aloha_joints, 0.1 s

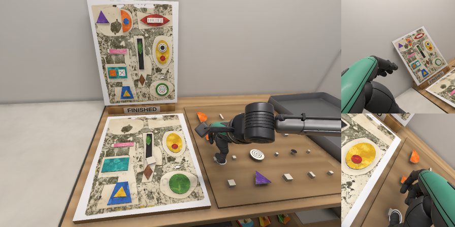R joints 125 68 -124 131 54 -63 76, 475 -209 44, 0 0 -100, 100 -4 0, 25, tips 16 19 107, 16 75 107, 6 43 74, -9 40 66, -21 39 59. L joints 121 129 -81 130 137 -51 -24, 355 362 303, 49 -45 -75, -72 26 -64, 96, tips 15 12 123, 21 -106 124, 4 -106 125, -13 -107 122, -28 -104 102. Torso joints 209. Base. Head -9 26. Camera 166 -14 423, 80 -14 -58, -15 -99 3
[2.116, 2.259, -1.406, 2.266, 2.390, -0.886, -0.420, 1.00, 0.015, 0.012, 0.123, 0.021, -0.106, 0.124, 0.004, -0.106, 0.125, -0.013, -0.107, 0.122, -0.028, -0.104, 0.102, 2.180, 1.179, -2.157, 2.282, 0.937, -1.100, 1.329, 0.26, 0.016, 0.019, 0.107, 0.016, 0.075, 0.107, 0.006, 0.043, 0.074, -0.009, 0.040, 0.066, -0.021, 0.039, 0.059, 0.209, 0.000, 0.000, 0.000, -0.156, 0.454]

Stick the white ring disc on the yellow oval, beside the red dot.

[2.115, 2.258, -1.407, 2.265, 2.389, -0.886, -0.420, 1.00, 0.015, 0.012, 0.123, 0.021, -0.106, 0.124, 0.004, -0.106, 0.125, -0.013, -0.107, 0.122, -0.028, -0.104, 0.102, 2.200, 1.328, -2.176, 2.311, 0.962, -1.032, 1.116, 0.26, 0.016, 0.019, 0.107, 0.016, 0.075, 0.107, 0.006, 0.043, 0.074, -0.010, 0.041, 0.066, -0.021, 0.039, 0.059, 0.209, 0.000, 0.000, 0.000, -0.156, 0.454]
